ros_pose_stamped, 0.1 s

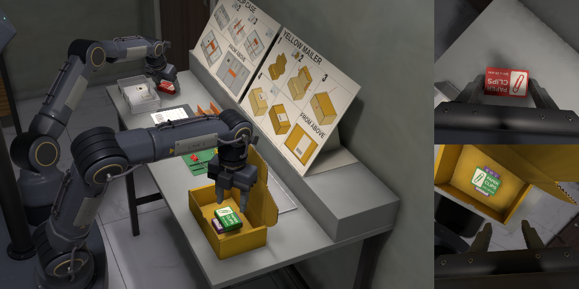R 472 -262 171, 0 0 -100, 60 -80 0, 53. L 601 604 20, 32 24 -91, 60 -80 0, 82. Base. Camera 35 -1172 1073, 33 74 -58, 92 -40 0
right_pose: {position: {x: 0.4723, y: -0.2618, z: 0.1715}, orientation: {x: -0.948, y: -0.318, z: -0.002, w: 0.002}}
right_gripper: {position: 0.0528}
left_pose: {position: {x: 0.6012, y: 0.6037, z: 0.0196}, orientation: {x: -0.929, y: -0.307, z: -0.196, w: 0.065}}
left_gripper: {position: 0.0817}
base: {forward: 0.0000, left: 0.0000, turn_left: 0.000}

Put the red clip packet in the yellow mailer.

right_pose: {position: {x: 0.4809, y: -0.2879, z: 0.1889}, orientation: {x: -0.901, y: -0.434, z: -0.004, w: 0.005}}
right_gripper: {position: 0.0478}
left_pose: {position: {x: 0.6018, y: 0.6037, z: 0.0197}, orientation: {x: -0.929, y: -0.307, z: -0.197, w: 0.065}}
left_gripper: {position: 0.0622}
base: {forward: 0.0001, left: 0.0000, turn_left: 0.000}
